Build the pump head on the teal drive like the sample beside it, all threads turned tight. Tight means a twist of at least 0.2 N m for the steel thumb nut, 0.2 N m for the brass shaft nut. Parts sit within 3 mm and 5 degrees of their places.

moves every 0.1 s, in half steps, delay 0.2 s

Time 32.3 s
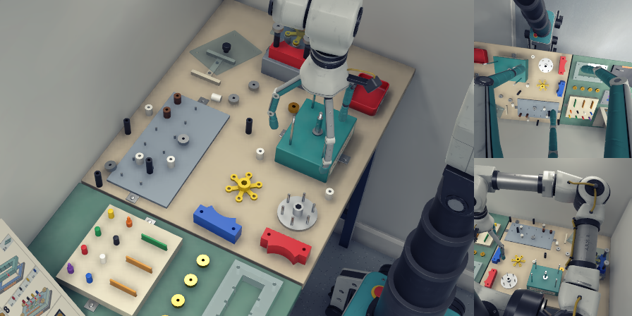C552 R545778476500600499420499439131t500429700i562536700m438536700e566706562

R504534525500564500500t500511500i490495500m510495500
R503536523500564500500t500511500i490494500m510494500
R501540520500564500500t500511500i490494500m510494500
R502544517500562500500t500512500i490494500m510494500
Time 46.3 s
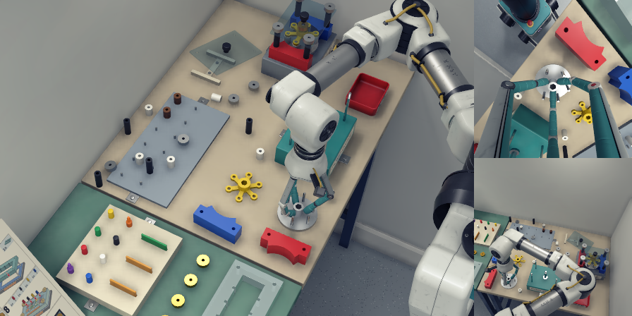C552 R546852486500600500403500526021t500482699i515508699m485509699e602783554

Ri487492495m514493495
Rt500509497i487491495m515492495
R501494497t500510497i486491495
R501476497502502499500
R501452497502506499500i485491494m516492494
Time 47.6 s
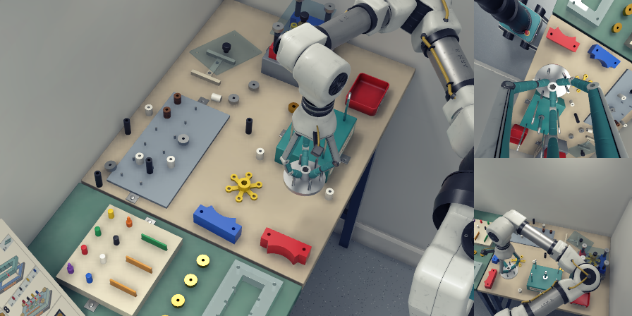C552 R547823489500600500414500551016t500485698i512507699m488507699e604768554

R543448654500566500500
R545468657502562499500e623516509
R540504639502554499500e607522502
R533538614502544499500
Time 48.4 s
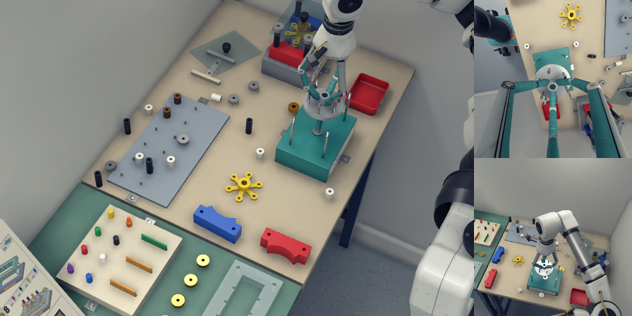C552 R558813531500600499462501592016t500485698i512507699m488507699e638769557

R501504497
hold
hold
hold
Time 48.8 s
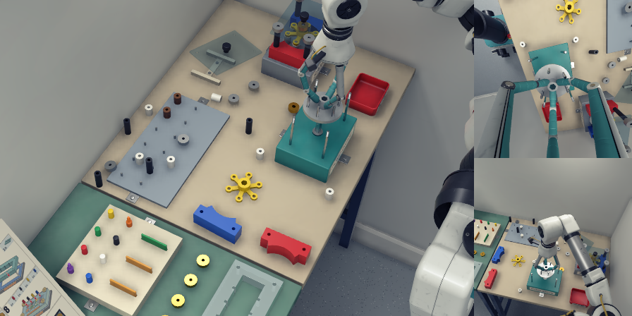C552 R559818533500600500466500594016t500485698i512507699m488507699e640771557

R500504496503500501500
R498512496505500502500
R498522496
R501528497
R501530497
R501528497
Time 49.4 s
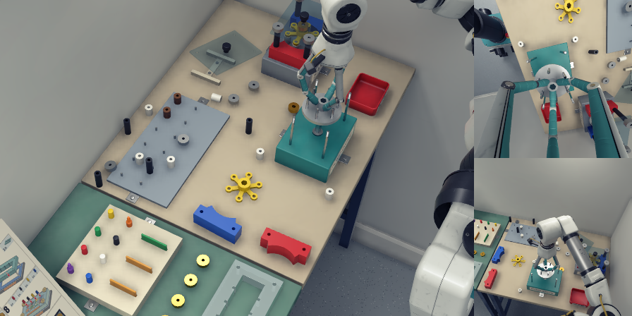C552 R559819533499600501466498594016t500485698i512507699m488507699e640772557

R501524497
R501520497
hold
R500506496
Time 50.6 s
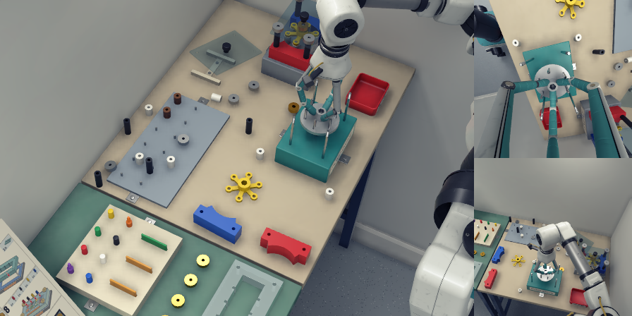C552 R559829533499600502466498594016t500485698i512507699m488507699e642775557

R501534497
R501520497
hold
Rt500512496i481489491m521491491
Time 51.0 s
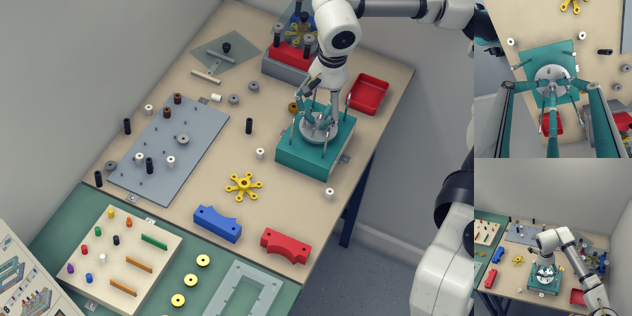C552 R559836533499600502466498594016t500485698i512507699m488507699e643777557

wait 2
R500498496t500506498i490494496m510495496
Rt500500499i500500501m500500501
Rt500499500i501500500m499500500
Rt500499500i501501500m499501500
R501498497t500498500i502501499m499501499
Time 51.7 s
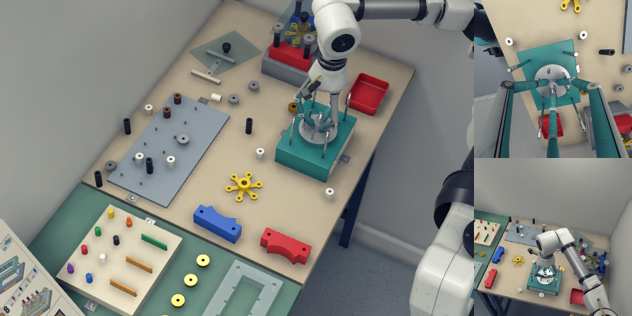C552 R559838533499600502466498594018t500484698i513508699m487508699e643778557

Rt500497500i502501500m498501500
Rt500498500i502501500m498501500
Rt500501500
R501486497
R501470497t500501500
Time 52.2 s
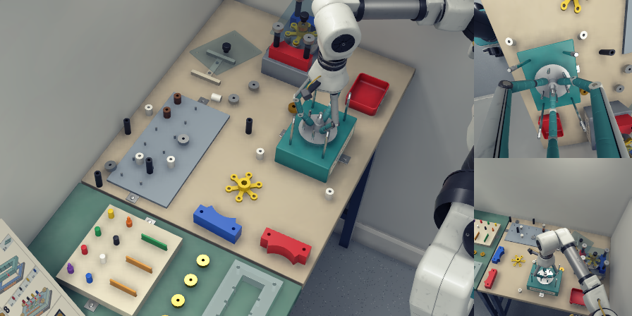C552 R559838533499600502466498594024t500481698i515509699m485509699e643778557

R493442499501500502500i501500500m499501500e493480499
R479414502500498504500t500498501i502501500m498501500e482474500
R447412510498494508500t500497501m498501500e465472503
R407436520498490513500t500497501i502501500e441478504
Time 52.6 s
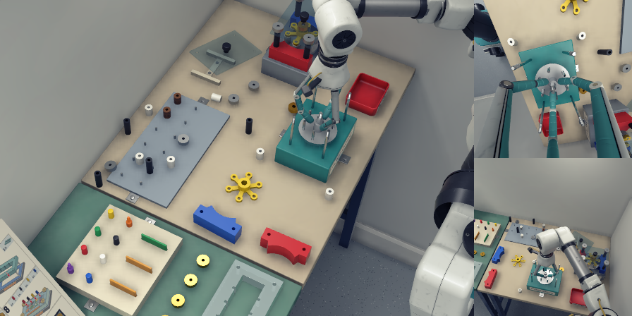C552 R558834533499600502466498594024t500482698i516509699m484509699e643777557

R373474529497488515500i501501501m499501501
R352506533497486520500
R347526536498484522500
R347536536497482524500
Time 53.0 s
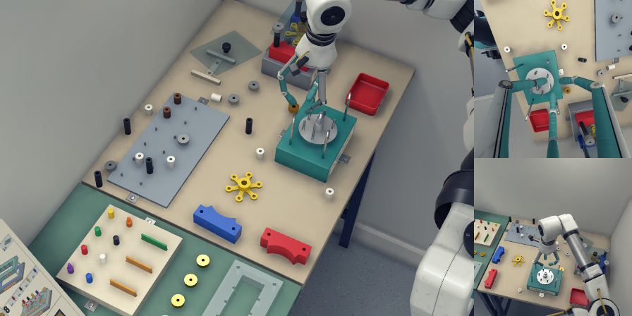C552 R549824535494600501463497593029t500479699i518511699m482510699e633772557

R349542535498482526500
R348544538499482528500
R348544538501484527500e426528489
R348544538501484527500e417528485
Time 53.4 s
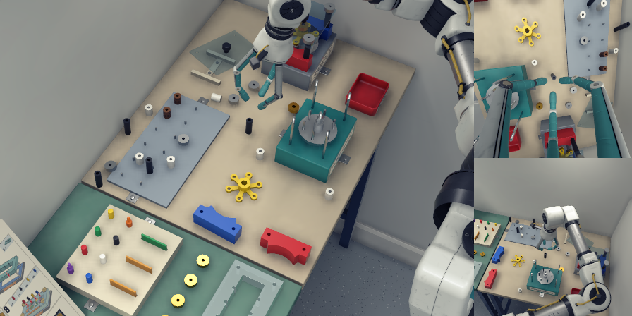C552 R520828542482598497454495589030t500479699i519511700m481511700e619775557

R347544536501484527500
R347544536502484526500
R353542535502486524500
R363538532501490520500
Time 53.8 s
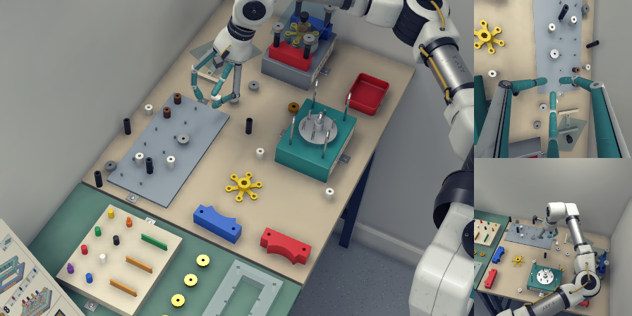C552 R497835548471595494448489585030t500479699i519511700m481511700e605779555

R384532525501494515500
R411526520503496510500
R443516512504498507500
R471506504503498505500
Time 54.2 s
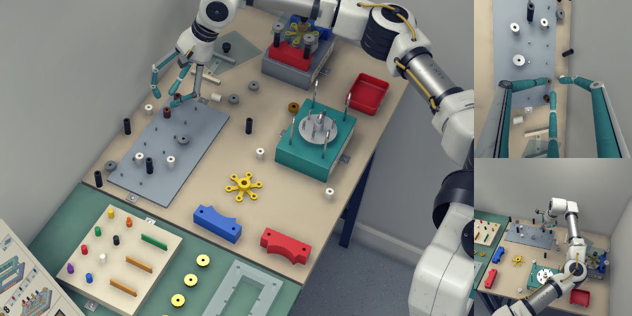C552 R471842554460591491443483580030t500479699i519511700m481511700e588784549

hold
R497498499
hold
hold
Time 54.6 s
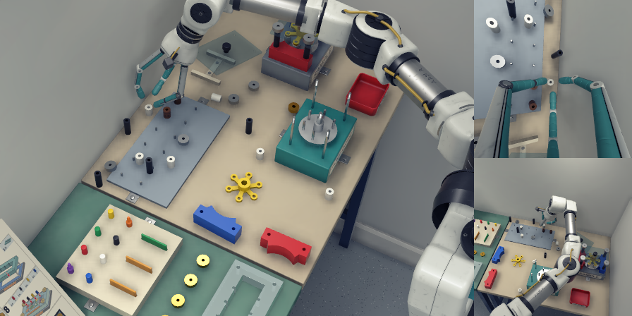C552 R463844556457590491442480579030t500479699i519511700m481511700e582786546

R496508497496510500500t500502501i497498500m503498500
R493518495493516499500t500502500i496498499m504498499
R493522495493516499500t500507498i490494497m511494497
R494516494t500502499i498498499m503499499
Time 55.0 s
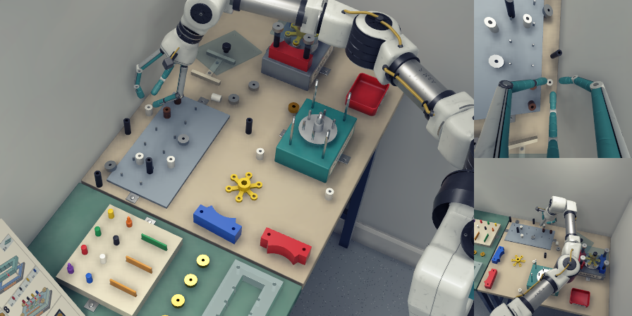C552 R463845556457590491443480580029t500479699i518511700m482511700e582786546

R498516496t500507499i493496498m507496498
R500520496t500498502i504502502m495502502
R501524497t500497501
R503524496t500496501
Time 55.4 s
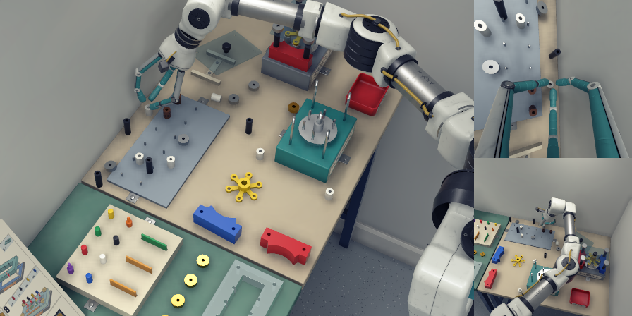C552 R461848556457590491449483584015t500485698i511507698m489507698e581788545

R503520496
R503518496
R501512497
hold
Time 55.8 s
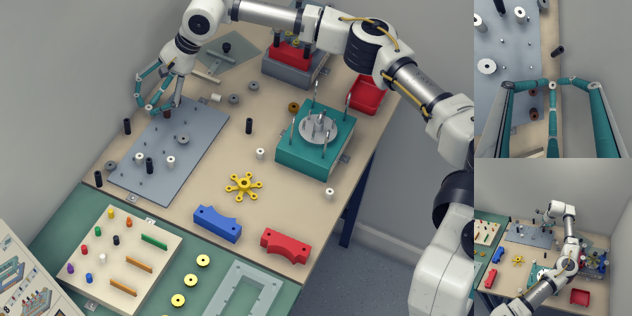C552 R462852556457590491449483584022t500482700i515508700m485508700e581790545

hold
hold
Rt500503500i497498500m503499500
Rt500503499i496498499m504498499
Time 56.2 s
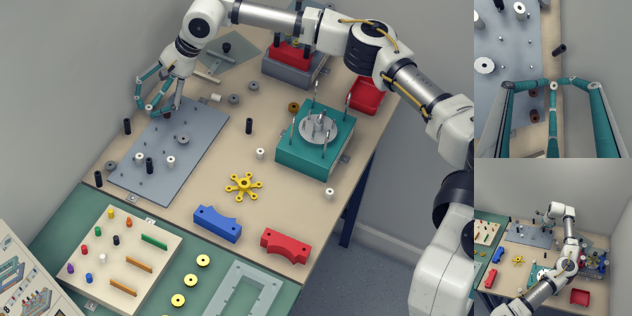C552 R462854556457590491449483584022t500482700i515509700m485508700e581791545

Rt500508498i490494497m510494497
Rt500501500i499499500m502499500
Rt500506498i493496497m508496497
Rt500511496i486492494m515492494
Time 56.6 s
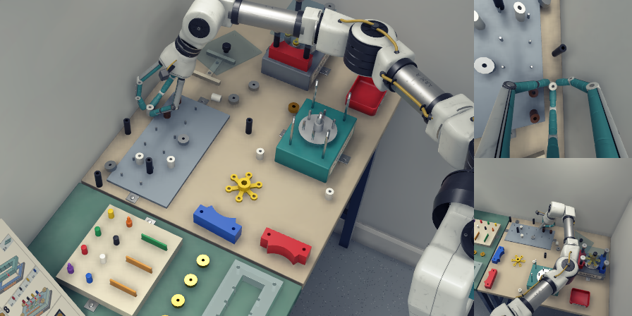C552 R462854556457590491449483584014t500486699i511506699m488507699e581791545

R501494497t500514495i481490492m519489492
R503480496i483491493
R507462496501500497500m518488492
R534444491501498497500i484492494
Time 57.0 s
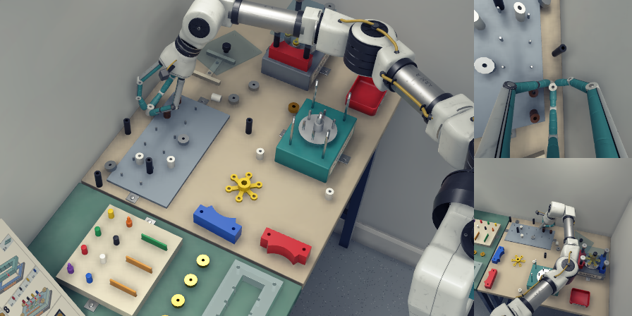C552 R462854556457590491449483584012t500487698i510505698m488507699e581791545

R565436486503496496500
R602436482503492494500
R627438480504490491500
R642442477505488488500
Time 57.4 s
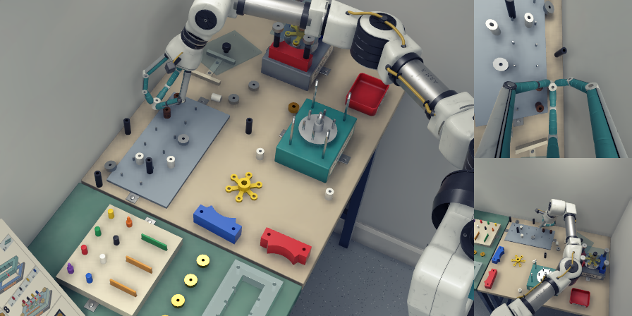C552 R467846555458590492448483584012t500487698i509505698m488507699e585787547

R648442476506486486500e611468534
R650442475506484486500e610468528
R649442473506482486500e604468521
R649444473505482484500
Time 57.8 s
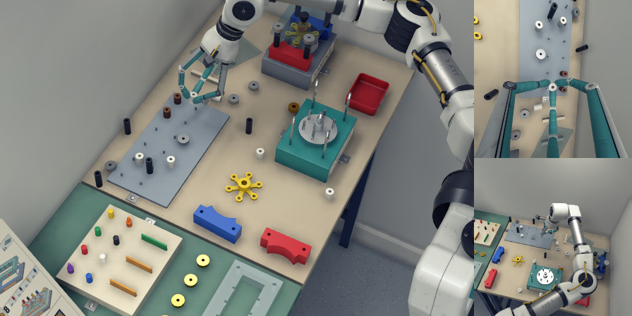C552 R490837552464593492441484579012t500487698i509505698m488507699e603783554

R647444474504482482500
R647442474504482482500i484493494
R647442474505480484500
R648442476505482484500
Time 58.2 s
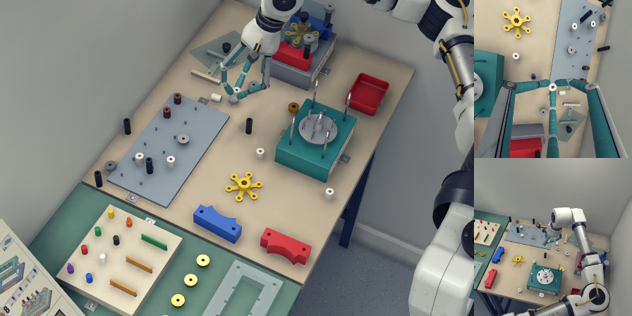C552 R515828548472596493433486573012t500487698i509505698m488507699e620778557

R648444476503482485500
R650450475503484485500
R647464474501484486500
R628498477502486487500
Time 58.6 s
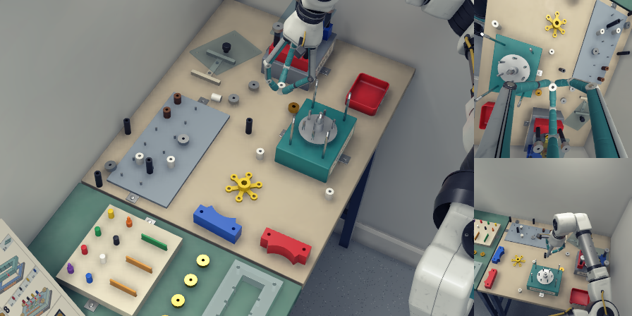C552 R539820544480598493425489565012t500487698i509505698m488506699e636775557

R602532479502490490500
R565550486500492491500
R535550493
R513534495m519488491
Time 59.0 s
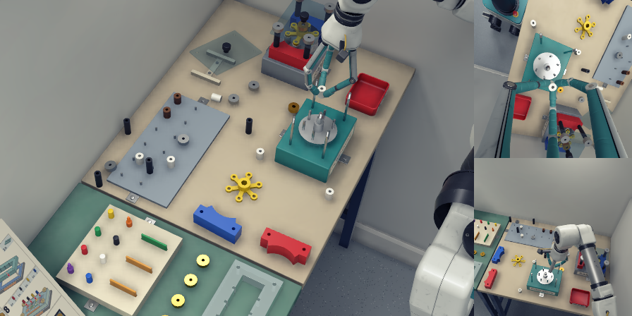C552 R560820541486599493420493560012t500487698i509505698m488506699e652776555

hold
hold
hold
hold
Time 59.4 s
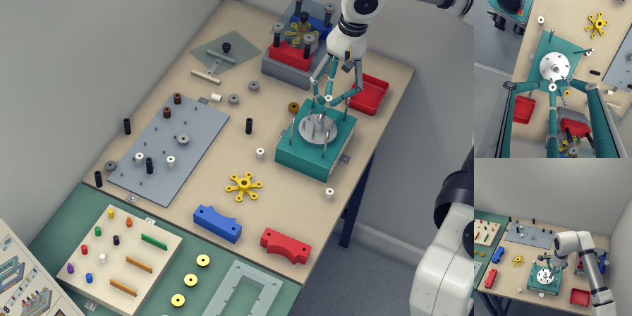C552 R563826540488599492419495558012t500487698i509505698m488506699e656778554

R501502497500496509500
R502504495500490518500
R503508496502488521500
R502510495500490518500
R500514496
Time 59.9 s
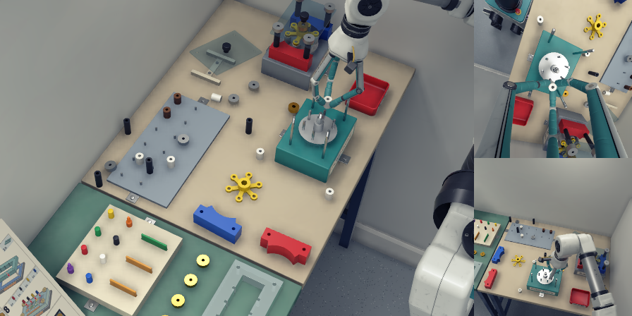C552 R562827540483598492418491556012t500487698i509505698m488506699e659779553

R500518496
R501518497
R501516497501500502500
hold
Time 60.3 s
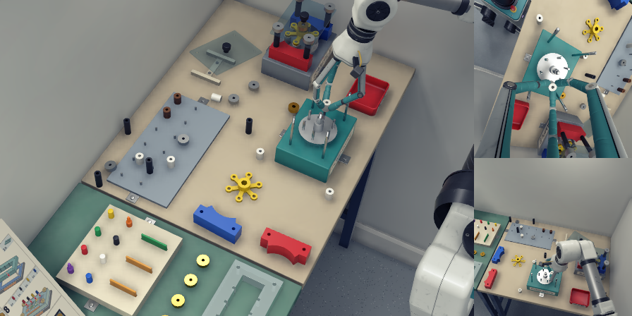C552 R562829540478597491417486553012t500487698i509505698m488506699e664779551

hold
hold
Rt499512496i485494494m520488491
hold
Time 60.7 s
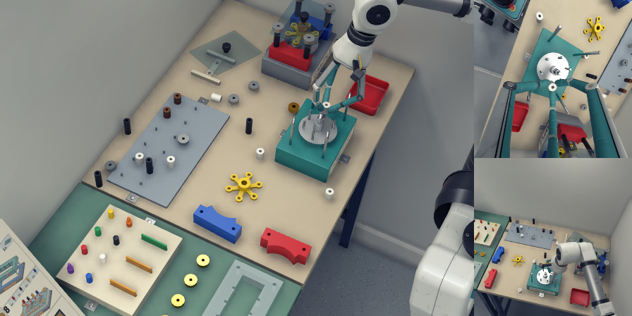C552 R562831540477597492417485553012t500487698i509505698m488506699e665780550

hold
R501514497
R501528497
R501536497
R501532497
R500522496
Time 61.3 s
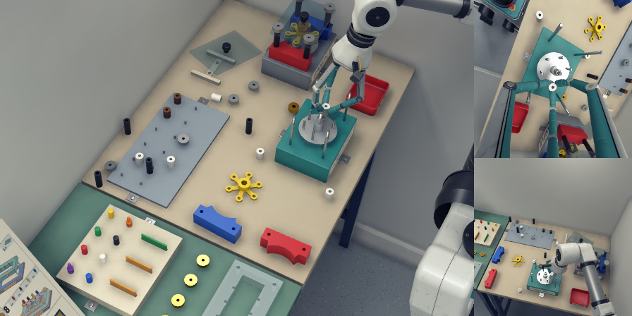C552 R562833540477597492417485553012t500487698i509506698m488506699e666780550

hold
Rt499512496i486493495m520489491
hold
hold
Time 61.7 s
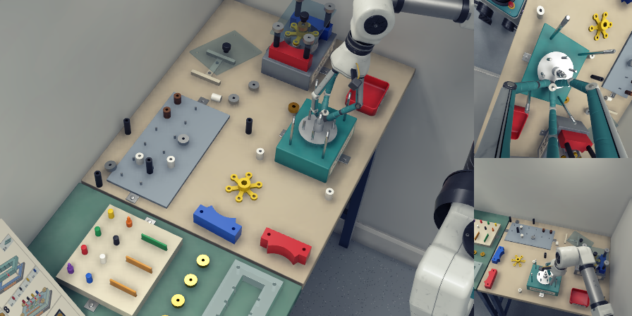C552 R562838540477597492417485553012t500487698i509506698m488506699e666780550

R499498498t500506498i493496497m510494496
Rt500499500i499500500m500499500
Ri501501500m499500500
Rt500499500i501501500m499501500
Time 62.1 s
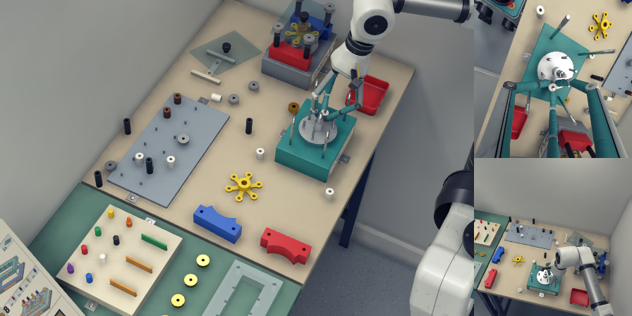C552 R562838540477597492417485553012t500488698i509506698m488507699e666780550

Rt500498500i502501500m499501500
Rt500497500i502501500m498501500
Rt500497500i502501500m498501500
Ri504502500m497502500
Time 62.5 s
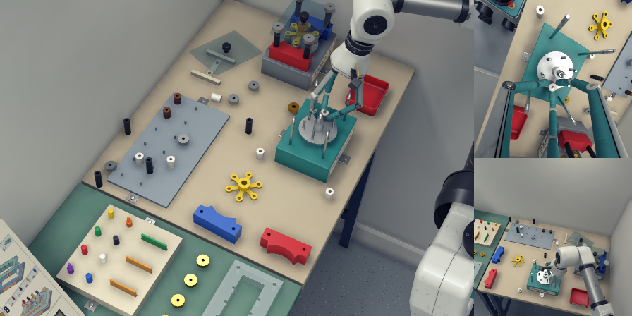C552 R562838540477597492417485553017t500485698i511507699m486508699e666781550

Rt500498501i504502501
Rt500498501i504502501
R501486497t500498501
R501470497
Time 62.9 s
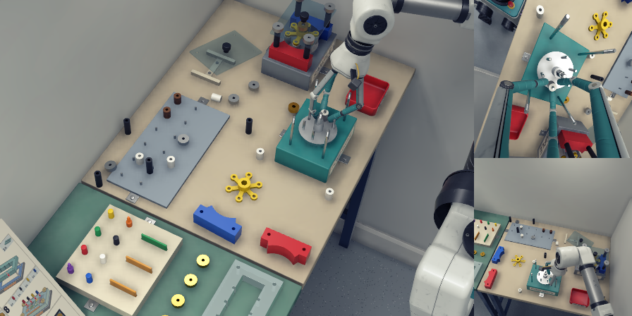C552 R562838540477597492417485553024t500482699i515509699m483510699e666781550

R500440496499502498500
R499408494500506496500e481484510
R500386475500512491500e461476516
R500378445501518488500e447468519
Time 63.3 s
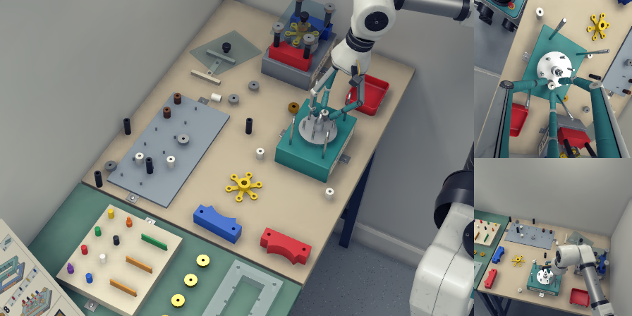C552 R562834540477597492417485554027t500480699i517510699m482510699e666780550

R502400406501524486500
R504440371502528483500
R504484350502530483500
R505522343501532481500
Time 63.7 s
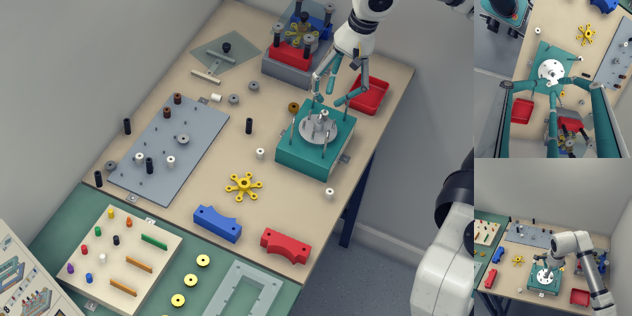C552 R562817534482598493421490561027t500480699i517510700m482510699e657776553

R506558354501532481500
R506592372502530483500e410502510
R505612402503528485500e428518509
R503622437502524487500e451530506
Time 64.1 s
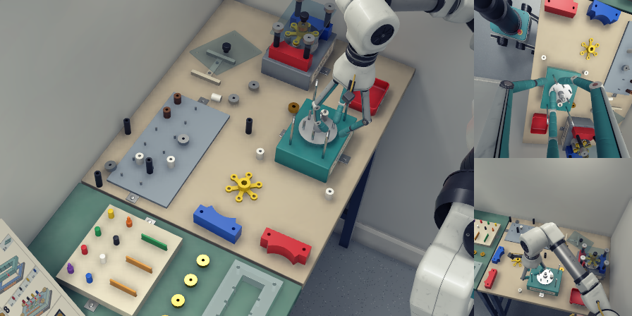C552 R563818510491600497432496573027t500480699i517510700m482510699e641772556

R503610467502518490500e475534504
R501590486
R501560493501506497500
R502532495
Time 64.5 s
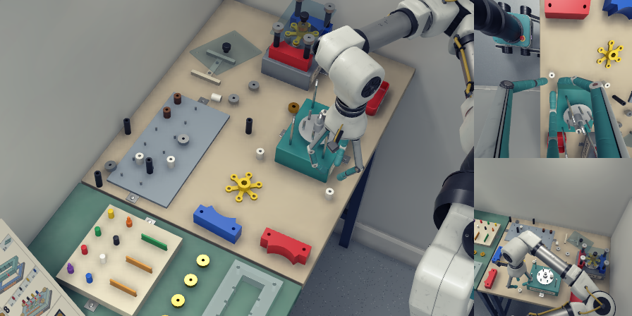C552 R564837498499600500443499582027t500480699i517510700m482510699e629775558

hold
R501502497
hold
hold
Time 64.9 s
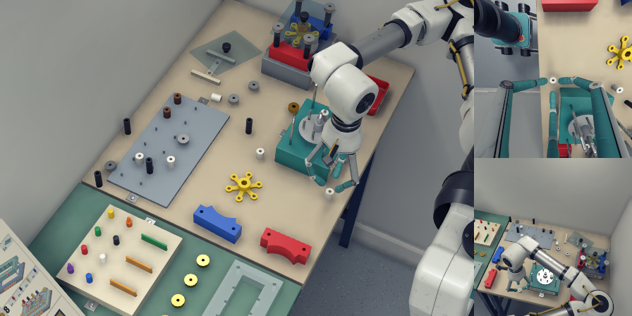C552 R564844497500600500445500584027t500480699i517510700m482510699e628778558

R501518497
R501538497
R501552497
R501552497
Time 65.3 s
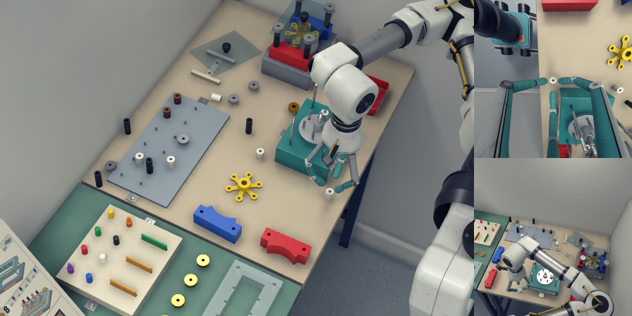C552 R564845498500600500445500584027t500480699i517510700m482510699e628778558

R501536497
R501520497
hold
hold
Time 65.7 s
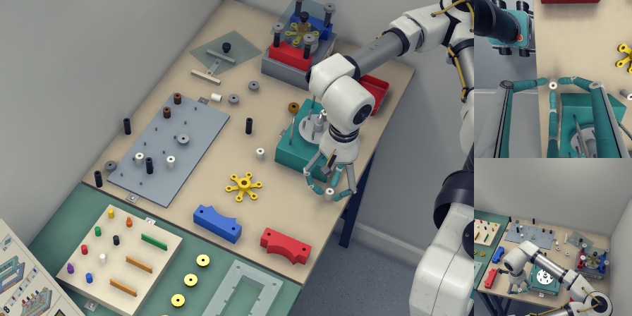C552 R564853497500600500445500584027t500480699i517510700m482510699e628782558

hold
hold
Rt500505500i496497500m504498500
hold
Rt500505500i496497500m504498500
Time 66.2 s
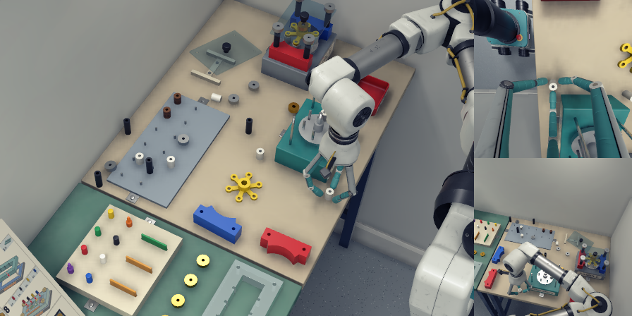C552 R564854498500600500445500584027t500480699i517510700m482510699e628782558

Rt500502499i497499499m503499499
Rt500507498i491495497m509495497
Rt500501500i498499500m502499500
Rt500506498i492496497m508495497
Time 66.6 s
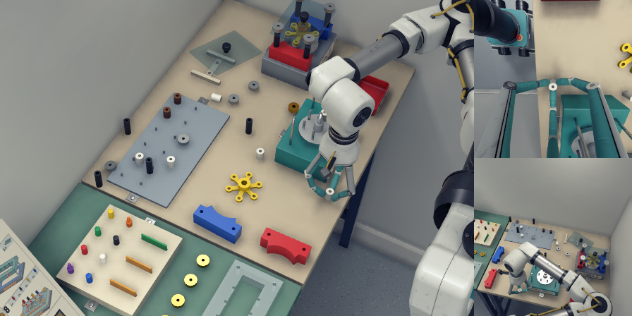C552 R564854498500600500445500584016t500486699i512507699m487508699e628782558

Rt500512496i485492494m514491494
Rt500514494i482490492m518490492
Rt500514495i483489493m517490493
R501488497i484489493
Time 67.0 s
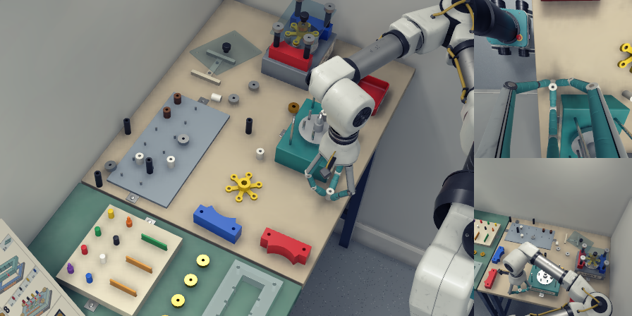C552 R564854498500600500445500584012t500488699i510507699m489507698e628782558

R501470497i484488493
R501442497500498500500
R501412497500492500500
R499384498500486500500e506452499
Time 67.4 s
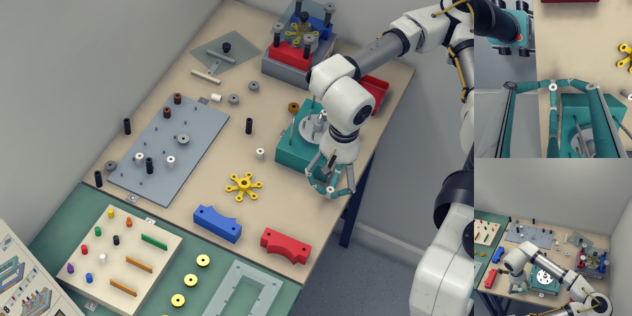C552 R564852498500600500445500583012t500488698i510507699m489507698e628782558

R499360498500480500500
R496348509500476500500
R487348527500472500500
R476370561500470500500
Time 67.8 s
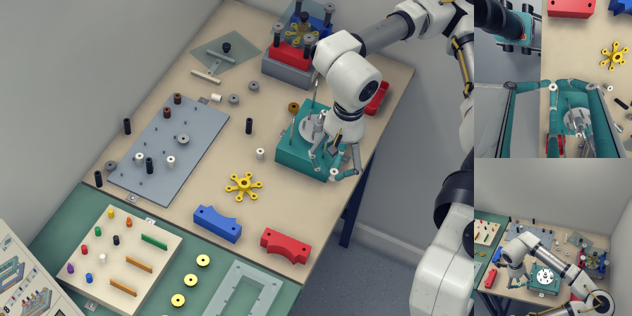C552 R564834498500600500439500579012t500488698i510506699m489507698e628775558

R462404595500468500500
R451448621500470500500e524496498
R445486636502470499500
R450524627502474499500
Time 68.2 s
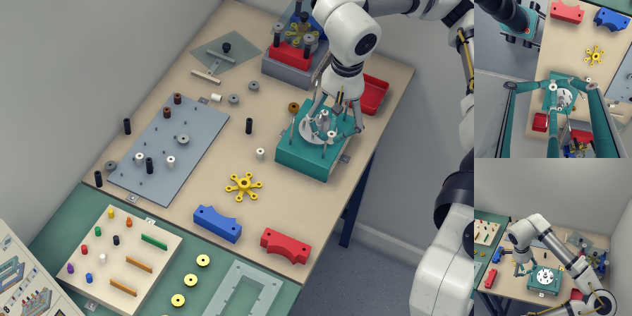C552 R560814509499600499426500567012t500488698i510506699m489507698e628769557

R460558603502478499500
R472572571503482501500t500513496i484488493m516488493
R484570538503488501500
R492550515
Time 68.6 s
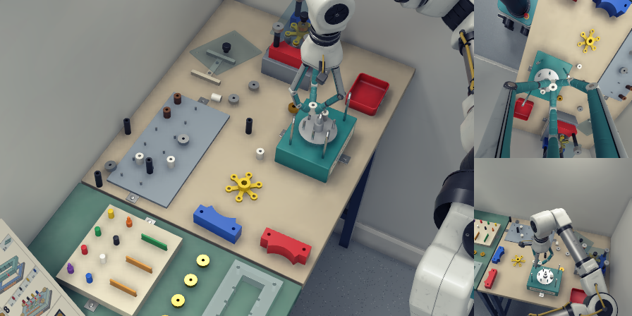C552 R552818528501600499417501556012t500488698i510506699m489507698e631771557

R496528502
hold
hold
hold
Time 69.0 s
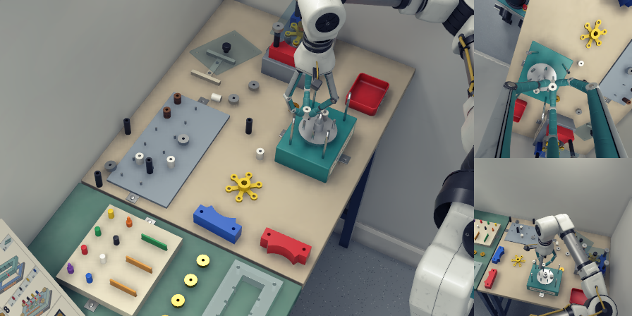C552 R550826532500600500415500553012t500487699i510506699m489506698e632775557

hold
R501506497500504500500
R500514500500510500500
R500520500
R499520498
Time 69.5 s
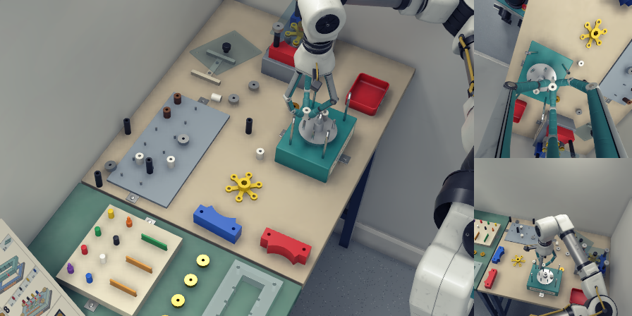C552 R550827532500600500415500553012t500487699i510506699m489506698e632775557

R501518497i485488493
R501514497
R501510497
hold
